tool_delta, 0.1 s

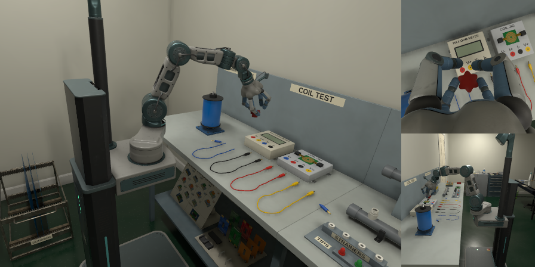R 331 413 1283, 52 84 16, -37 39 -84, 53, tips 0 -28 153, 23 0 151, 0 44 157, -43 0 157. Base. Camera 649, 3 41 91, 100 -7 0

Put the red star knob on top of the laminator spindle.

R458473473501498496485t500501500i500500500m500478493r522500493 B500500500
